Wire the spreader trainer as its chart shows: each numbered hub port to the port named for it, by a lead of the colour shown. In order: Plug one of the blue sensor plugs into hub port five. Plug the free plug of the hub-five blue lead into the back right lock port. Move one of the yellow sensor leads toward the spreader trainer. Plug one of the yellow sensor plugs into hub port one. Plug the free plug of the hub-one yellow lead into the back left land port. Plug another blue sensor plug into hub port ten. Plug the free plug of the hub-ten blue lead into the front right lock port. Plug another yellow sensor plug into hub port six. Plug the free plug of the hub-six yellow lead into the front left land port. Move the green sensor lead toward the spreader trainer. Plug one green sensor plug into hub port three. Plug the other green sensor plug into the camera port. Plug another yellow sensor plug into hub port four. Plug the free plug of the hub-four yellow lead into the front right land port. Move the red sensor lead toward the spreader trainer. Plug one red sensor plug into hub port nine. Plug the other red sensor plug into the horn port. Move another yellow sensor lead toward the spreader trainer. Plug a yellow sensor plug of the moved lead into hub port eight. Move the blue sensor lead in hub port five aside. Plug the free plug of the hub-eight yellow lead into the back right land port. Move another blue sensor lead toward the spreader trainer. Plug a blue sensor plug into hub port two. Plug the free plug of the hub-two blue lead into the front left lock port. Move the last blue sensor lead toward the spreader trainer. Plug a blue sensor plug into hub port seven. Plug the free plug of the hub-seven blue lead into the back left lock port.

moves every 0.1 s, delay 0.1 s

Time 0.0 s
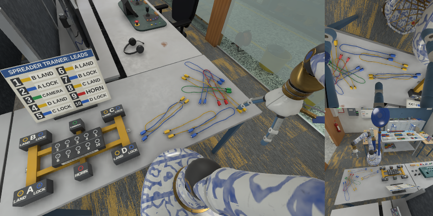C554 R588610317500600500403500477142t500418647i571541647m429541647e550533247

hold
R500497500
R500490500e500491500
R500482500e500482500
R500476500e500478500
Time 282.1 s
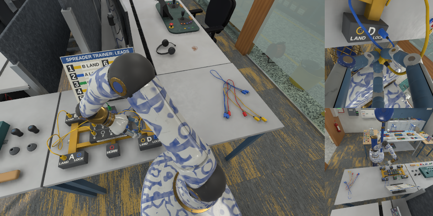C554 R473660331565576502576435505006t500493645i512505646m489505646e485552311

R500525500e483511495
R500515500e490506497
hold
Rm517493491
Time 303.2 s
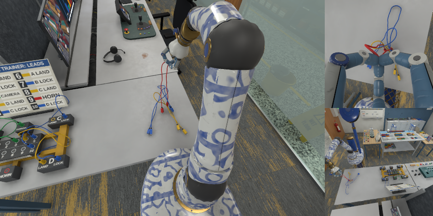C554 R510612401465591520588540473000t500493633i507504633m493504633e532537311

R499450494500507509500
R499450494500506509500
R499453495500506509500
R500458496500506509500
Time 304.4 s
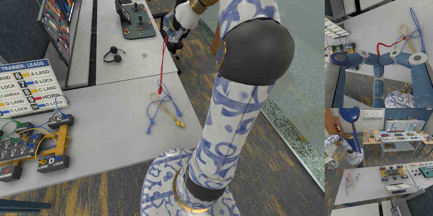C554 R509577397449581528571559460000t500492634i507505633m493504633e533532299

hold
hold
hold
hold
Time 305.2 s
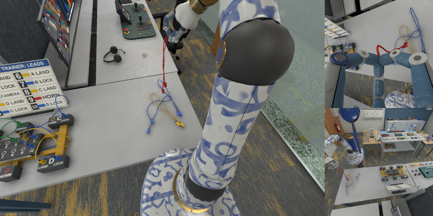C554 R509577397449581528571559460000t500492634i507505633m493504633e533532299

hold
hold
hold
hold
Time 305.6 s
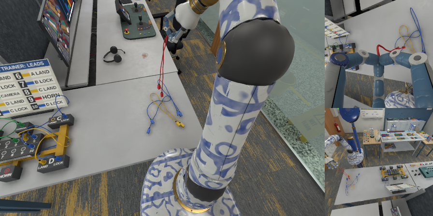C554 R509577397449581528571559460000t500492634i507505633m493504633e533532299

hold
hold
hold
hold
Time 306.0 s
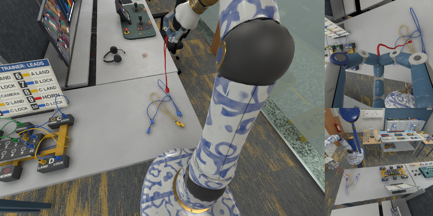C554 R509577397449581528571559460000t500492634i507505633m493504633e533532299

hold
hold
hold
hold
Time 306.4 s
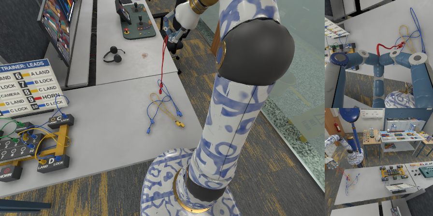C554 R509577397449581528571559460000t500492634i507505633m493504633e533532299

hold
hold
hold
hold
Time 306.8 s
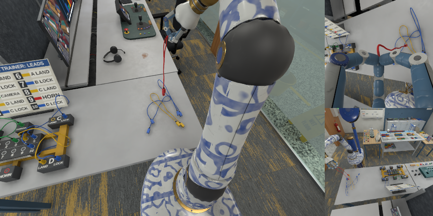C554 R509577397449581528571559460000t500492634i507505633m493504633e533532299

hold
hold
hold
hold
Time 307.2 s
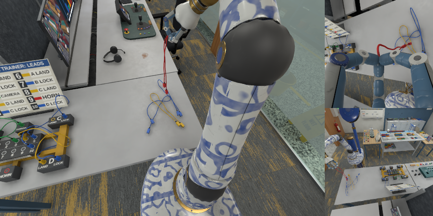C554 R509577397449581528571559460000t500492634i507505633m493504633e533532299

hold
hold
hold
hold
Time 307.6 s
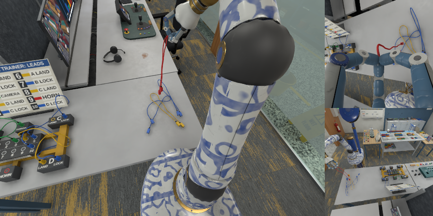C554 R509577397449581528571559460000t500492634i507505633m493504633e533532299

hold
hold
hold
hold
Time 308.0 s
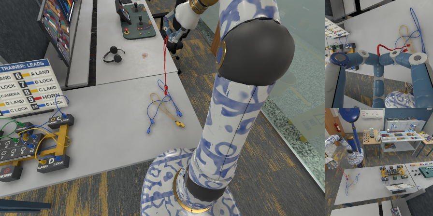C554 R509577397449581528571559460000t500492634i507505633m493504633e533532299

hold
hold
hold
hold
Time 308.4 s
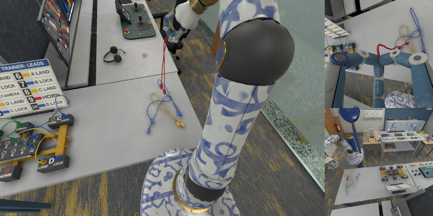C554 R509577397449581528571559460000t500492634i507505633m493504633e533532299

hold
hold
hold
hold
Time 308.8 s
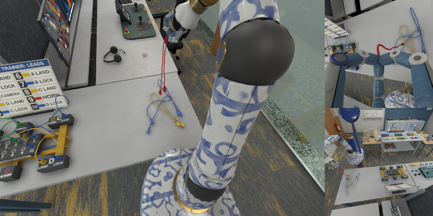C554 R509577397449581528571559460000t500492634i507505633m493504633e533532299

hold
hold
hold
hold
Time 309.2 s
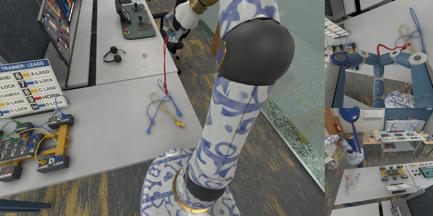C554 R509577397449581528571559460000t500492634i507505633m493504633e533532299

hold
B500503500
B500510500
B500518500
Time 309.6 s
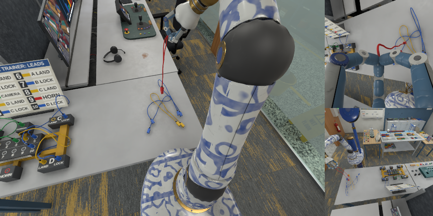C554 R509577397448581528570559460000t500492634i507505633m493504633e533532299

B500525500
B500531500
B500536501
B500542501
